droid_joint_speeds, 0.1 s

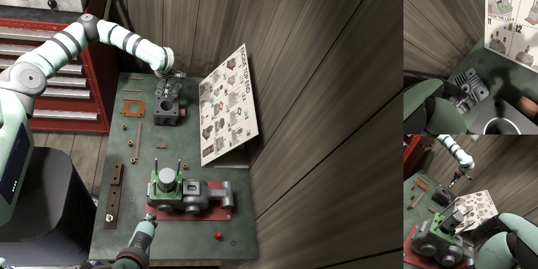R joints 59 43 6 111 135 -130 37, 476 -183 1081, 8 19 -98, 37 91 21, 49, tips 12 -3 105, 13 82 105, 6 37 62. L joints 57 81 -40 101 113 -119 156, 509 399 903, 1 -37 -93, -13 -92 36, 46, tips 13 -10 105, 17 -69 105, 3 -69 105. Torso joints 188. Base. Camera 512 -331 1797, 12 51 -85, 99 -2 13

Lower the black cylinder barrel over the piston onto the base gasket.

[0.00, 0.00, 0.00, 0.01, 0.00, 0.00, 0.00, 0.39, 0.000, 0.000, 0.000, 0.000, 0.000, 0.000, 0.000, 0.000, 0.000, 0.05, -0.02, -0.07, -0.14, 0.18, -0.04, 0.14, 0.43, 0.000, 0.000, 0.000, 0.000, 0.000, 0.000, 0.000, 0.000, 0.000, 0.000, 0.000, 0.000, 0.00]
